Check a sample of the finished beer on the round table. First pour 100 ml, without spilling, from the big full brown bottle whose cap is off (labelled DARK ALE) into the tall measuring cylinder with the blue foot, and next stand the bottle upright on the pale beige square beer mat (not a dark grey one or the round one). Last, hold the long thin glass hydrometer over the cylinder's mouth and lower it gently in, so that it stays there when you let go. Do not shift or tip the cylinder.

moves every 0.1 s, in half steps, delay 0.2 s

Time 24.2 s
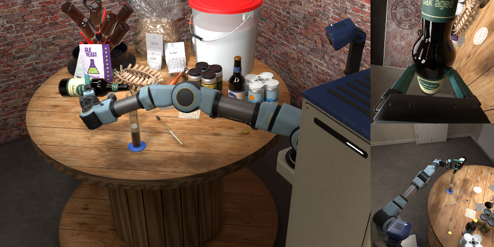C534 R399720651477504597510599498073e499691577

R502492499501500502500
hold
hold
R504492499
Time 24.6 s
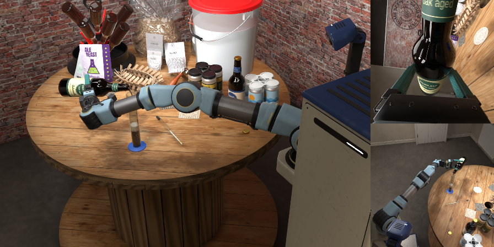C534 R399720651477504597510600498073e499691577

hold
hold
hold
hold
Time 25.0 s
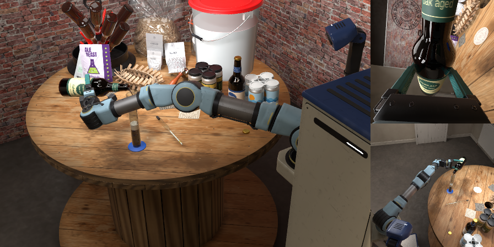C534 R399720651477504597510600498073e499691577

hold
hold
hold
hold
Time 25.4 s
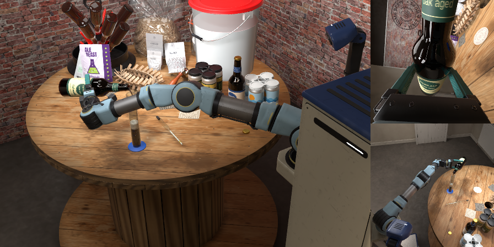C534 R399720651477504597510600498073e499691577

hold
hold
hold
hold
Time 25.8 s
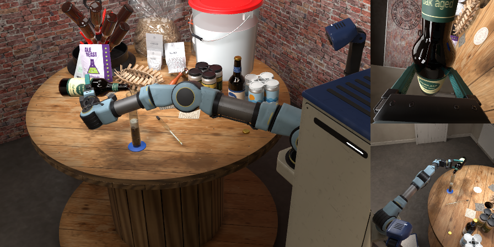C534 R399720651477504597510600498073e499691577

hold
R502498499499500498500
R502508499498500493500
R504518499496500484500
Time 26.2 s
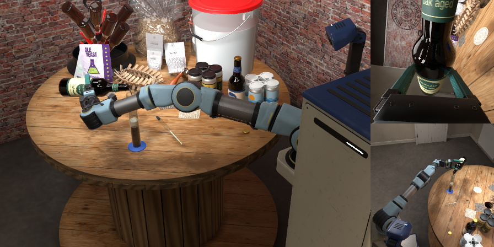C534 R399720651477504597510599498073e499691577

R505526497494500476500
R509526498493500471500
R509524498493500471500
R509514498494500476500
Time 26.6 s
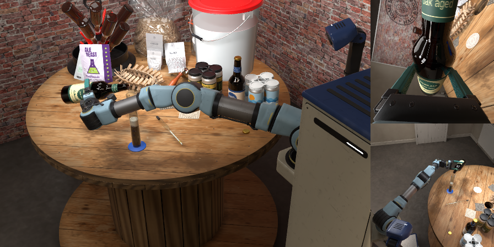C534 R400726651478512597526596494073e499692577

R509508496495500480500
R509502496497500487500
R507500498498500491500e500506506
R502498499499500496500
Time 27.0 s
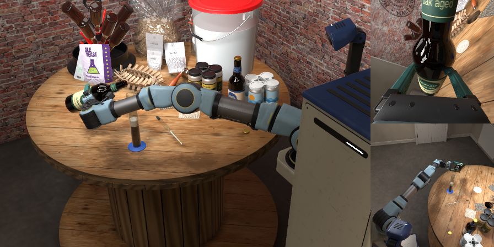C534 R401731651481521596544589489073e499692577

hold
R502490499
hold
hold
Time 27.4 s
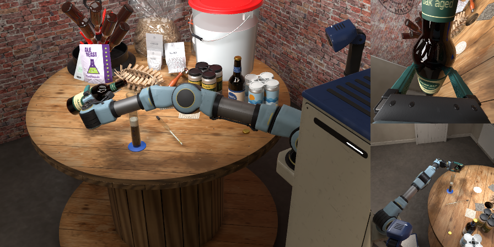C534 R402731651482522596547587488073e499693578

hold
hold
hold
hold
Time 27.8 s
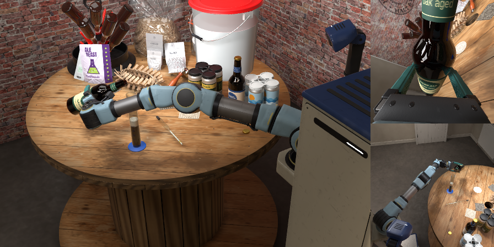C534 R402731651482522596547587488073e499693578

hold
hold
hold
hold
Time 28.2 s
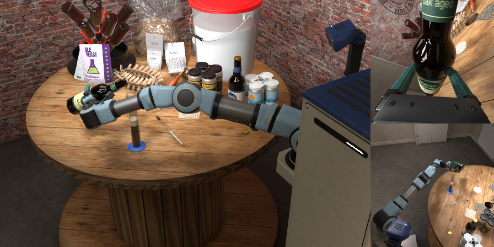C534 R402731651482522596547587488073e499693578

hold
hold
hold
hold
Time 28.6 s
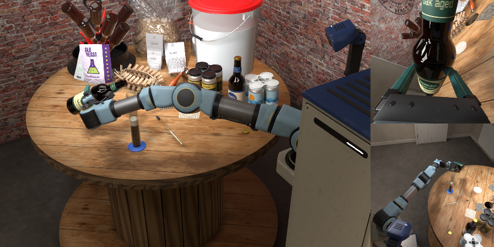C534 R402731651482522596547587488073e499693578

hold
R507490504500502500500
R513486512497502497500
R522480527493502494500
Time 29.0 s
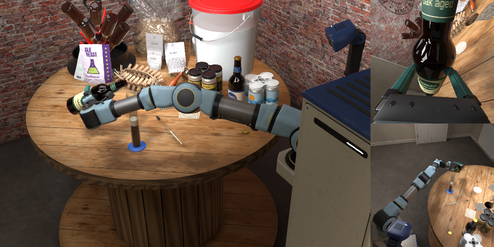C534 R402731651482522596547587488073e499693578

R533476538490504491500
R546472552487506488500
R556466561485506486500
R563468565484506483500
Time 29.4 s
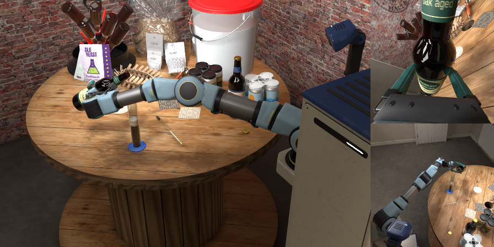C534 R407729657487530594553583481073e502689582

R566472562484506481500e529474545
R572476561485506479500
R575482560485506479500
R580486557486506477500
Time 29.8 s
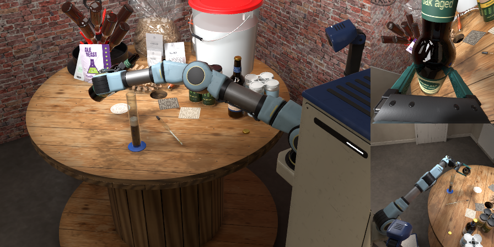C534 R421724672496543590564570469073e508681591

R582496550487506478500
R583504544489504478500
R585512538492504477500e540482542
R588522533492504477500
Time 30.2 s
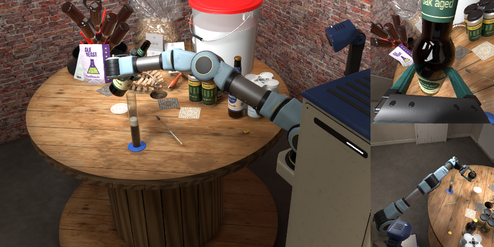C534 R438723684509552585574554459073e516677599

R588528526493502479500
R589530524495502482500
R589532523495504482500
R587532522495504482500e535492530
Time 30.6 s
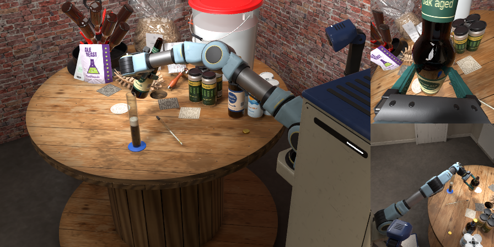C534 R457730691519555581581538455073e525672608

R589532523495504480500
R589534523496504478500
R586534518496504476500
R582538512498504477500e519510522
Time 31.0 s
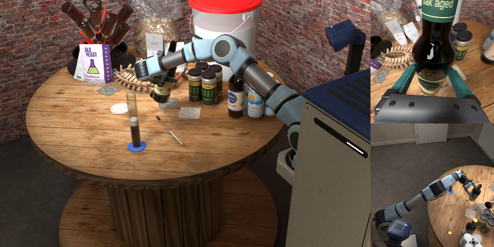C534 R477738697530554579585523452073e534669614

R576538509500502477500
R563536505499502481500
R545532502499502487500
R527528499500500492500
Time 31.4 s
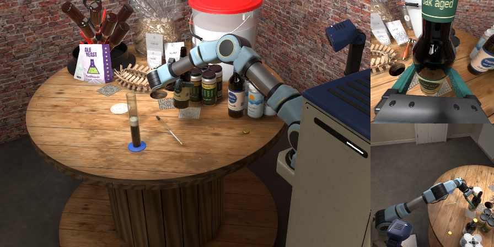C534 R494748700541549577586507450073e538671618

R515522498
R507516496501500498500
R503510497
R499504498
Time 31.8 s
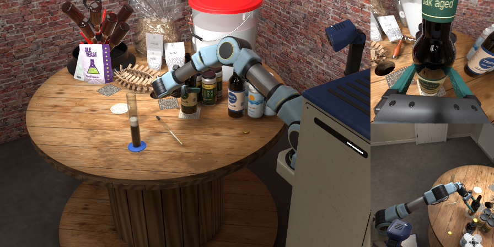C534 R499755700543547577587503450073e539673620

R499500498
hold
R501494496501500498500
hold
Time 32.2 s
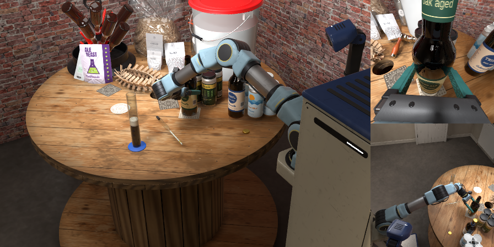C534 R499757700544547577586502450073e538675620

hold
hold
hold
R502498499498500499510
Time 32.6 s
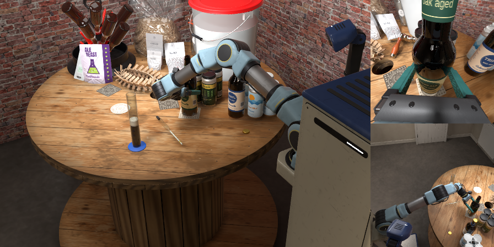C534 R499757700544546577586502450073e538675620

hold
R501500498500500500500
R501500498
R501496496
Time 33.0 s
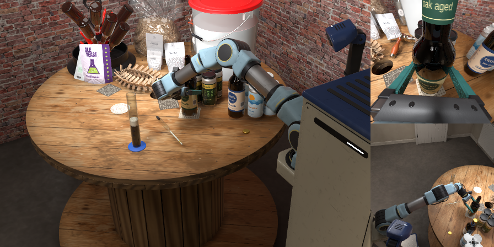C534 R499757700544547577586501450080e538675620

R498490493
R494482486e504490499
R489470478
R488458474
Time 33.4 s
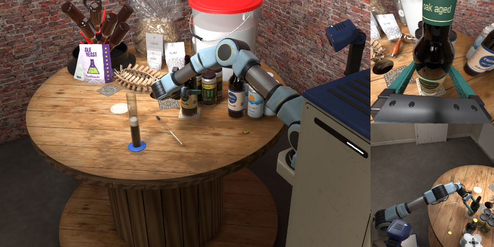C534 R499756699544546577586501450080e537675620

R482452466
R483452464498498499500
R485460465498496501500
R487472465496490501500
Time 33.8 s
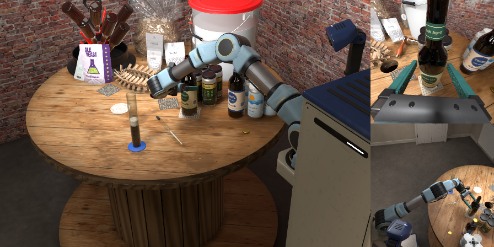C534 R495747693544546577587501450080e537669617

R488488461492482500500e523462492
R491504456488474499500e532462496
R491518450485470500500e534460497
R490526439485468500500e531462494
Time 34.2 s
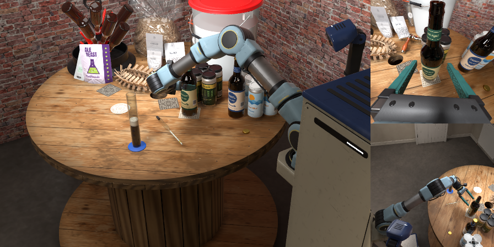C534 R492743685535550579591499460080e540661614

R492530431484468500500e529466493
R493532421484468500500e527468493
R494532417484468500500e525472492
R494532415484468500500e523474492
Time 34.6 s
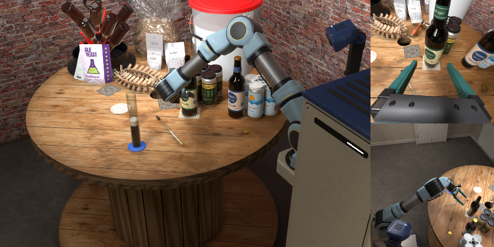C534 R490749670516559579598496483080e546653613

R498530418482468499500e522476494
R500526425484466500466e526478497
R504524433485466500500e529482500
R507522438485468500500e531482500
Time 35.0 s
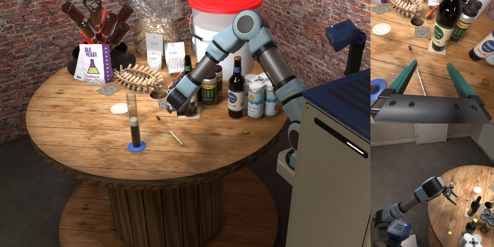C534 R489756652497569573599495509079e551647611

R506520440485466500500e531484502
R508520442487468501500e530488504
R509518446487472501500e526494505
R505516454489478501500e519498505
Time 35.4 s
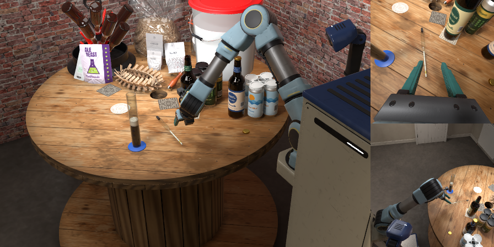C534 R490761638480576562594497534046e557643611

R503512468494486500500
R503506482498492499500
R502502494498496499500
hold
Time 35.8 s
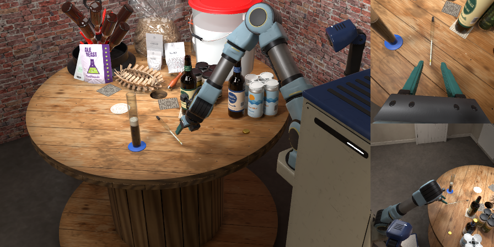C534 R491764629471579554588500547046e561642612

R500498500
hold
R500502500500500500484
R499508504
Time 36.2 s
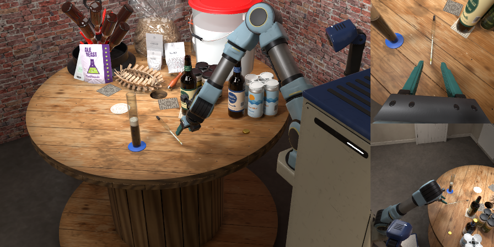C534 R491764629471580553588500548046e562642612

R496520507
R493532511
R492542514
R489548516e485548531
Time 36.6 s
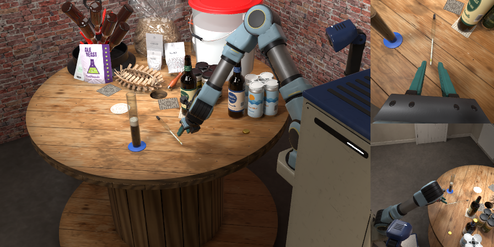C534 R491768630471580553588500548030e561644613

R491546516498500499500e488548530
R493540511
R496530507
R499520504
